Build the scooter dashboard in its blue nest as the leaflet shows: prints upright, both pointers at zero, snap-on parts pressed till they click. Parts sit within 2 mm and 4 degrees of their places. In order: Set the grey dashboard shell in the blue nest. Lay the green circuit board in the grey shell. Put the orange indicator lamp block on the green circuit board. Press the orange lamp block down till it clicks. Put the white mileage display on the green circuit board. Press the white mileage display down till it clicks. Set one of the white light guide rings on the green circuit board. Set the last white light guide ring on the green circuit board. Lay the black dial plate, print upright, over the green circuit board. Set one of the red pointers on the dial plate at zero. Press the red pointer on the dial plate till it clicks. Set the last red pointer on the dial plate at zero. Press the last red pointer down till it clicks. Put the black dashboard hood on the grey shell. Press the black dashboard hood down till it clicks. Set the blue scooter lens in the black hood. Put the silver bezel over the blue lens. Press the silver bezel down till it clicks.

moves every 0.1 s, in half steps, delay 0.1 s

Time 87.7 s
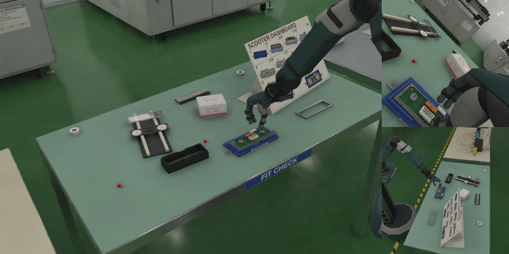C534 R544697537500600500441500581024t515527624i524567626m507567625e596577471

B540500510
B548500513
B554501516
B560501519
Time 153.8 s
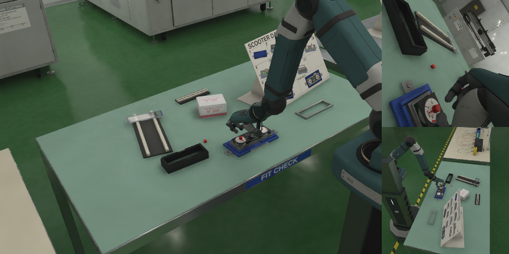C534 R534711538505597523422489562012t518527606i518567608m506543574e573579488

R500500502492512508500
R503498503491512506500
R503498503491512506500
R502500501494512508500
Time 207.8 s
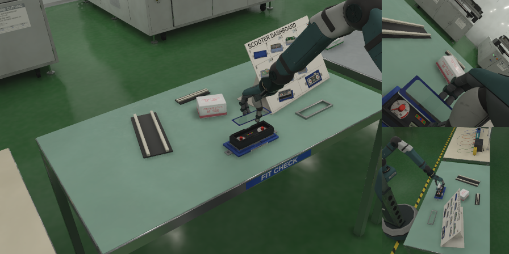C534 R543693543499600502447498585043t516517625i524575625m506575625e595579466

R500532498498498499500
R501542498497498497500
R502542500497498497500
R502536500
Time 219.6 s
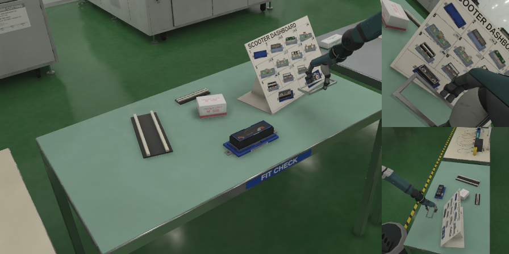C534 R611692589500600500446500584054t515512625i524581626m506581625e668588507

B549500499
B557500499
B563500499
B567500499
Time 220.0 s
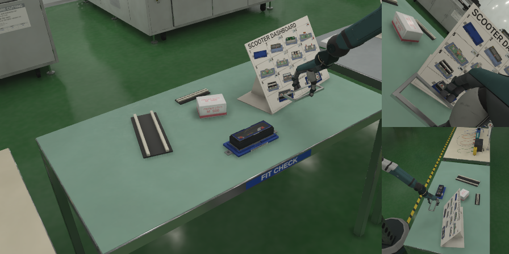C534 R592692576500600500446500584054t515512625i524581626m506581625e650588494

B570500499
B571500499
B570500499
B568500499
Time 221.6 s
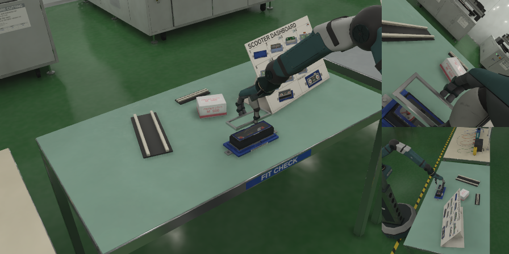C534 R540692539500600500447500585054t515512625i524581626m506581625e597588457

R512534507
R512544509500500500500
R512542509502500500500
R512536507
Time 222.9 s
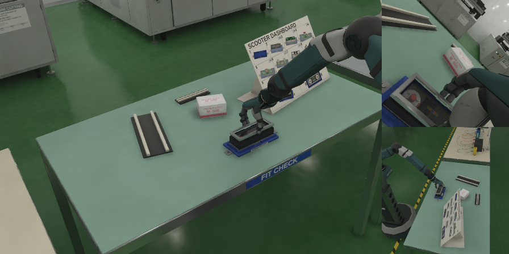C534 R544706542501600500447500585054t515512625i524581626m506581625e596596462

Rt501504500m500498500
hold
hold
Rt500502500i500499500m500499500
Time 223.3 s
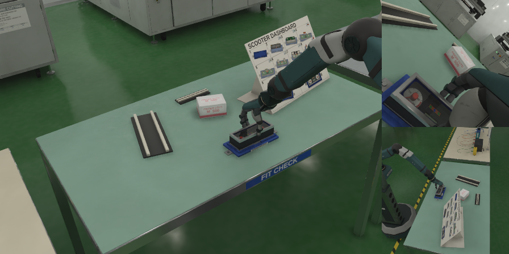C534 R544707542501600501447500585055t515511625i524581626m506581626e596596462

Rt499500500i499500500m500501500
Rt500498500i500502500m500503500
Rt500496500i500504500m500504500
Rt500497500
hold
R500496500
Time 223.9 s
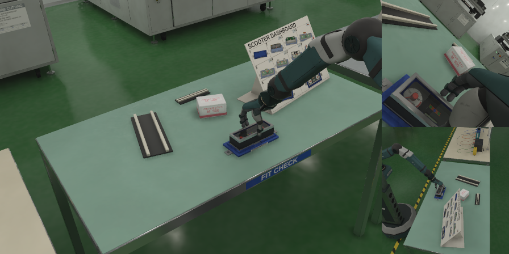C534 R544707542501600501447500585061t515508625i524584626m506585626e596596462

R500490500
R500484500
R500482500
R500484500
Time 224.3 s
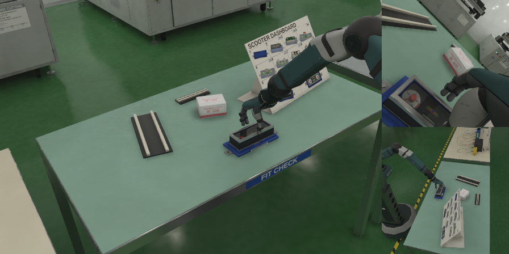C534 R544704542501600501447500585062t515508625i524585626m506585626e596595461

hold
hold
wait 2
Rt500505500i500495500m500494500
Rt500511500i500488500m500488500
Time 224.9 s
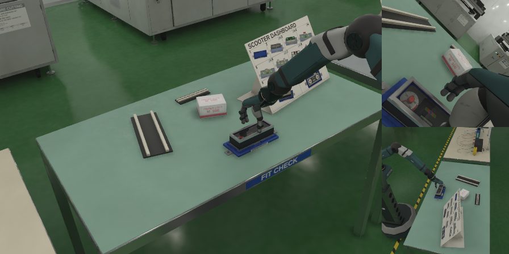C534 R544703542501600501447500585061t515508625i524585626m506585626e596594461

Rm500488500
Rt500510500i500489500m500489500
Rt500503500
Rt500503500
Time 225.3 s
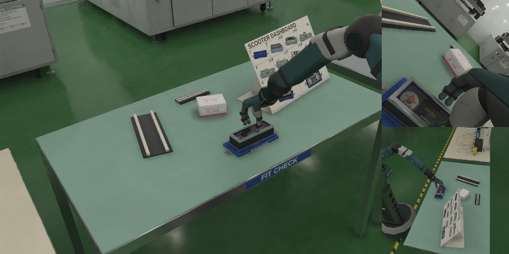C534 R544703542501600501447500585036t515520625i524571626m506571626e596594461

hold
Rt500505499i499498499m500498499
Rt500503500i499500500m500500499
hold
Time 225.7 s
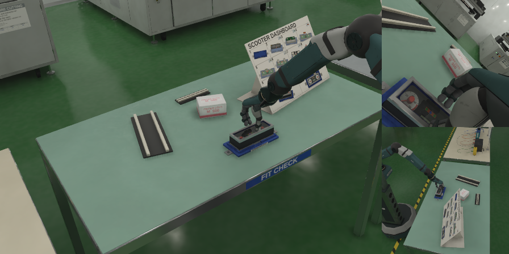C534 R544703542501600501447500585029t515524624i523568625m506568625e596594461

Rt500501500i500501500m500501500
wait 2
R500506500
R500514500
R500514500
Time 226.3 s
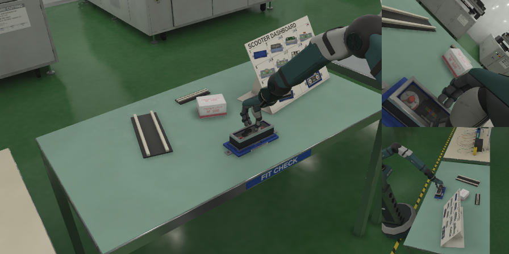C534 R544705542501600500447500585029t515525624i523569625m506569625e596595462

R500510500
R500514500
R500518500
R501522498
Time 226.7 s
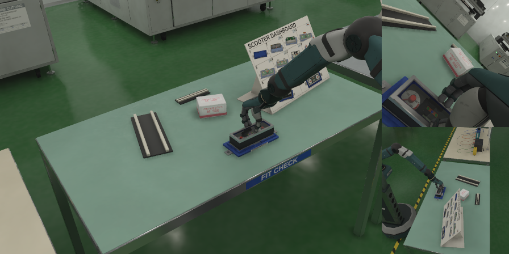C534 R544705542501600501447500585030t515524624i523569625m506569625e596595462

R501526498
R501530498i501501501
R503532497
hold
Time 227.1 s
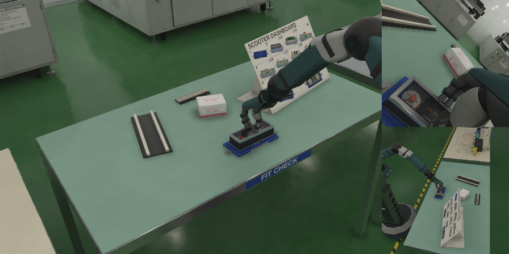C534 R544705542500600501448499585030t515524624i524568625m506569625e596596462

hold
R501520498t500496500i501507500m500505500
R501506498t500495500i501509500
R502480500t500494500i501509500
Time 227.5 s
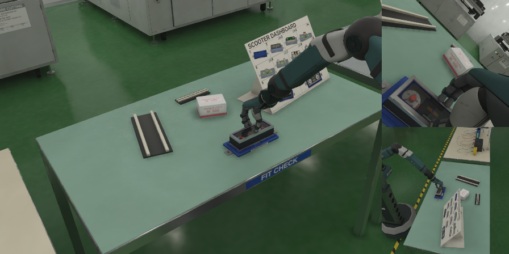C534 R544705542501600500448500585032t515524624i524571625m506572625e596595462

R500452500t500493501i501509501
R500424502t500498500i500502500
R500414502i499498500
R500416502t500501500i499496500
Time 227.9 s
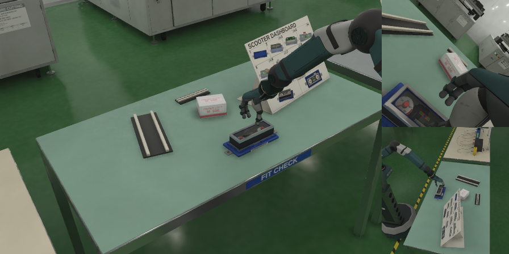C534 R544692542501600501447500585042t515518624i524577625m506574625e598588458

R502424501t500501500
R502436500
R500446500
R498458500
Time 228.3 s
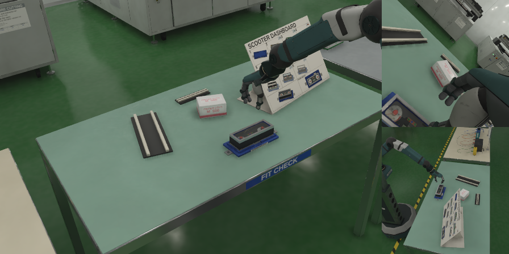C534 R544678542501600501447500585040t515519624i524574626m506574625e601582454

R500468500
R500482500
hold
R500500500
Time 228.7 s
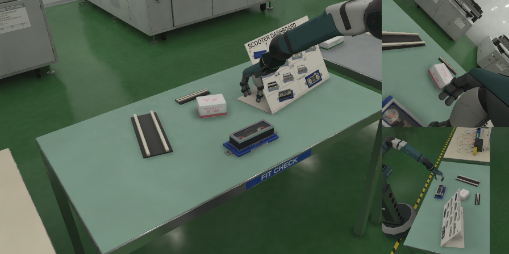C534 R544674542501600501447500585040t515519624i524574626m506574625e602580452

R500500498
hold
hold
hold
hold
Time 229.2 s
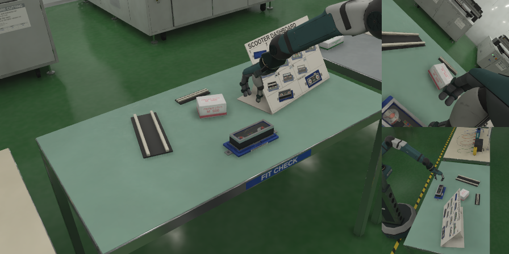C534 R544674542501600501447500585040t515519624i524574626m506574625e602580452

hold
hold
hold
hold
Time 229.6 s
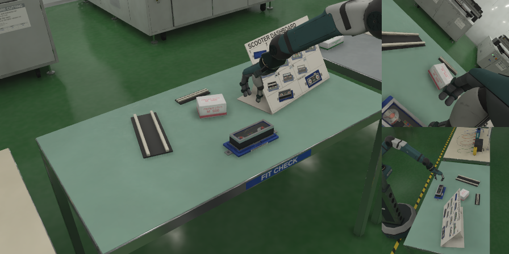C534 R544674542501600501447500585040t515519624i524574626m506574625e602580452

hold
hold
hold
hold
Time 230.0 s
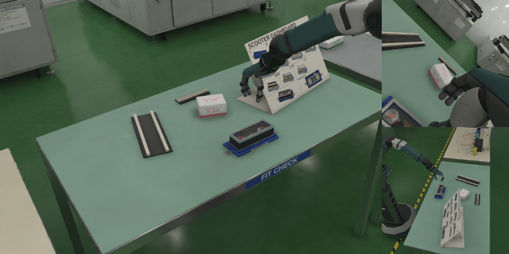C534 R544674542501600501447500585040t515519624i524574626m506574625e602580452

done
